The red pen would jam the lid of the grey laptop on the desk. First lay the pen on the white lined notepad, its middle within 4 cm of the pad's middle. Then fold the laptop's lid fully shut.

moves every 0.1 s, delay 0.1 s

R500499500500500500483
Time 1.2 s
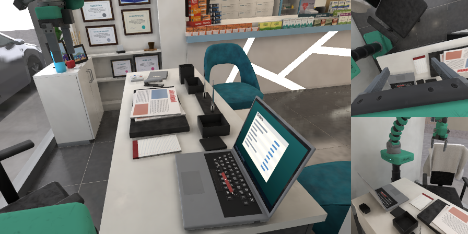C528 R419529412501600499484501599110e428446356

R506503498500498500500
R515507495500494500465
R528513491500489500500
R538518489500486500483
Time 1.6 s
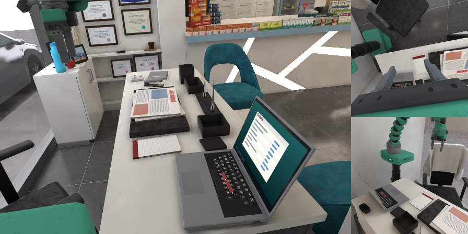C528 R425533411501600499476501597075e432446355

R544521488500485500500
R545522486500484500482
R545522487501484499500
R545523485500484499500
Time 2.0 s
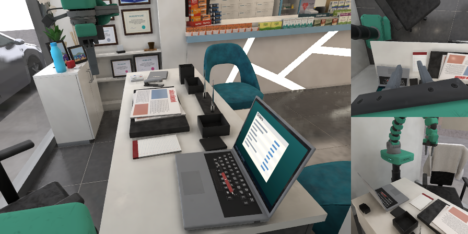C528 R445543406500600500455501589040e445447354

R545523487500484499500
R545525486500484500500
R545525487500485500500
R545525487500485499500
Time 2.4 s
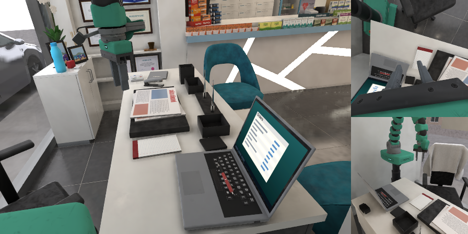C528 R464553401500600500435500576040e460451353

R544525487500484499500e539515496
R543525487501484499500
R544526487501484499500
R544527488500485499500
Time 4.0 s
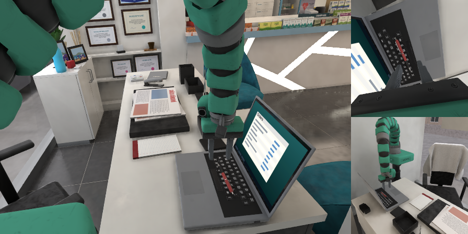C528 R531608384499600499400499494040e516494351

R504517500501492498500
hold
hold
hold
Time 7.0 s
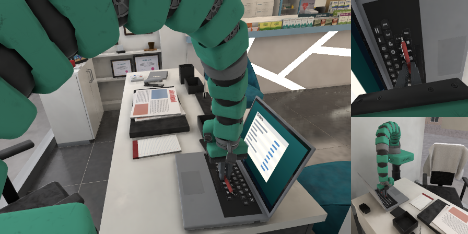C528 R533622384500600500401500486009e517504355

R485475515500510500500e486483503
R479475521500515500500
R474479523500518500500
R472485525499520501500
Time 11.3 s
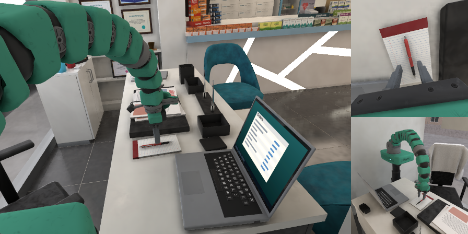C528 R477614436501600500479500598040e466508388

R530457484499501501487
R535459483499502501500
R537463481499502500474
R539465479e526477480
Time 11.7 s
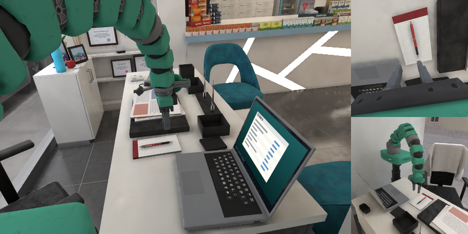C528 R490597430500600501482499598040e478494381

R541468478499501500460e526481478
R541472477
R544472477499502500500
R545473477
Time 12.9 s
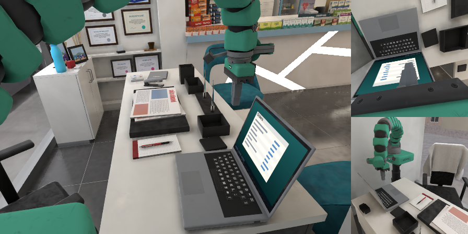C528 R547568402499600501488499599000e512482359

R548494474499501499500
R548496475500502499500
R546501476
R536503481499501499500
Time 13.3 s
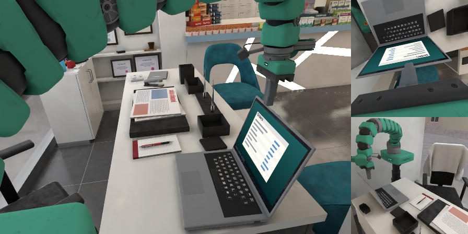C528 R568566393499600500490500600000e523489356

R525503486
R511502494500501499500
R504500498
R500499500
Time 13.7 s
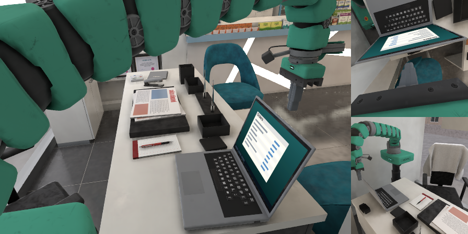C528 R577567388499600500491500600000e528493355

hold
hold
hold
R499510500
R498521499e499512501
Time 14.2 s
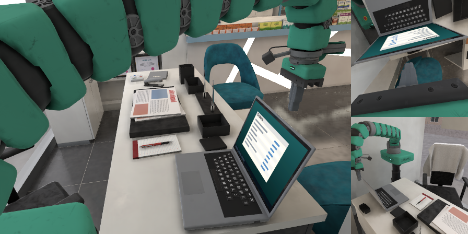C528 R577569388500600500491500600000e528493355

R493524499
R487519499
R480509500
R474499499
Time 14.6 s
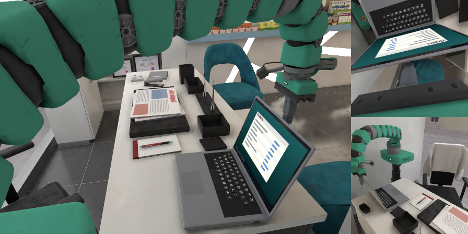C528 R573578388500600500492500600000e525494354

R465492500
R457493498
R451495499500499501500
R449498499
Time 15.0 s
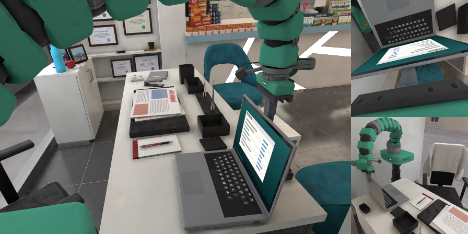C528 R556575386501600500491500600000e518483347

R448504499
R448508499
R450514497
R454518497
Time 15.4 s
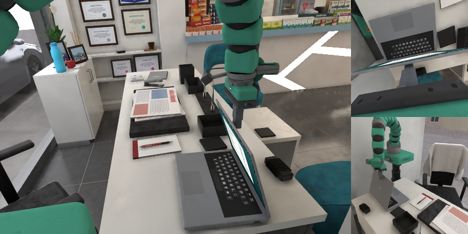C528 R535579385502600500491500600000e513477341

R457525496e494509499
R459529497
R463534498
R468538497
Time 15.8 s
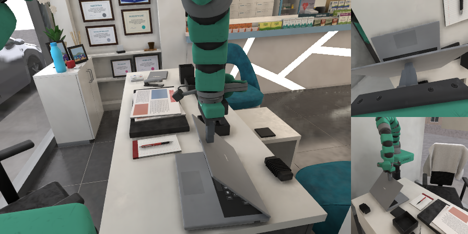C528 R518592383501600500491501600000e509481344

R473542498
R477545498e498531517
R484544498
R490541499
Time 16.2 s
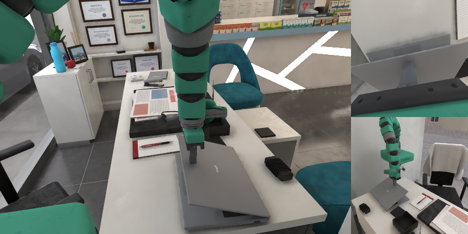C528 R507610382500600500491501600000e506492352

R495534498
R499523499
R501515499
R501509499
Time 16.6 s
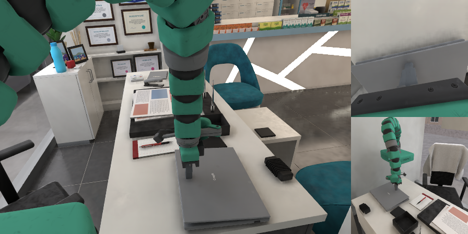C528 R506621382500600499491501600000e505501356

R501504500501500500500
hold
hold
hold
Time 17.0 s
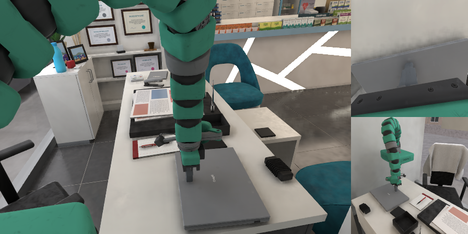C528 R506623382500600500491500600000e505502356

R500489500
R500477500500500500540
R499464500500500500540
R499456500499500500540
R499452499499500501540e499467480
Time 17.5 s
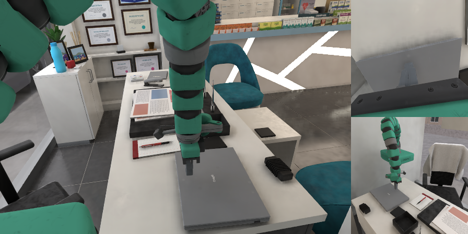C528 R506612382501600501491499600028e504491352

R499455499499500501540e499471479
R499464499499500501540
R498474500499500500530
R499488499
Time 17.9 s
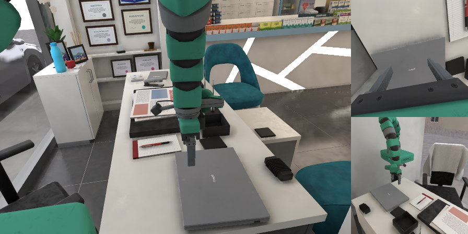C528 R506594382500600501491499600107e504480345

hold
hold
hold
hold
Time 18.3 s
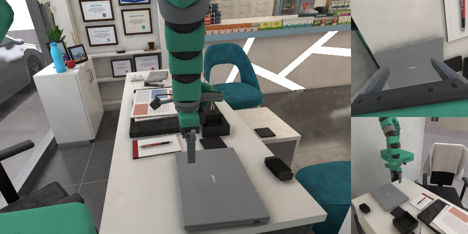C528 R506593382500600500491500600110e504479345

hold
hold
hold
hold
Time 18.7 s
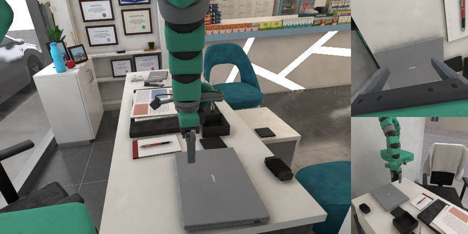C528 R506593382500600500491500600110e504479345

hold
hold
hold
hold
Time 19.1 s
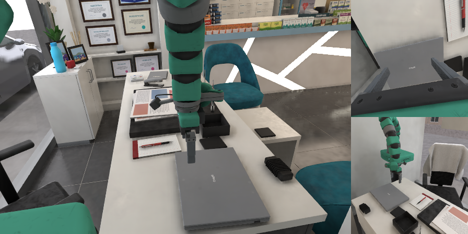C528 R506593382500600500491500600110e504479345

done
